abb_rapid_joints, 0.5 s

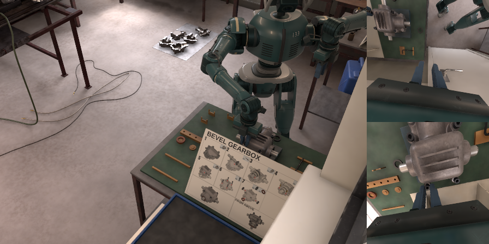R joints 97 27 -100 58 -81 88 -113, 600 -218 1018, -1 0 -100, 59 81 -1, 12. L joints 135 20 -107 78 -49 99 -81, 448 81 1260, 0 -1 -100, -70 71 -1, 22. Torso joints 427. Base. Camera 1663 -472 2157, -72 0 -69, 1 100 -1
T_ROB_R: MoveAbsJ [97.3,27.0,-100.0,58.2,-80.9,88.3,-113.3], vmax, fine, tool0;
T_ROB_R: g_MoveTo 12.2;
T_ROB_L: MoveAbsJ [134.6,19.6,-107.0,77.7,-49.3,98.7,-80.5], vmax, fine, tool0;
T_ROB_L: g_MoveTo 21.9;
Set_torso [426.7];
Set_base [0.0,0.0,0.0];

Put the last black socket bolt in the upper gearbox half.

T_ROB_R: MoveAbsJ [96.9,27.1,-100.0,58.4,-81.1,87.9,-113.3], vmax, fine, tool0;
T_ROB_R: g_MoveTo 0.0;
Set_base [-0.1,0.0,0.0];
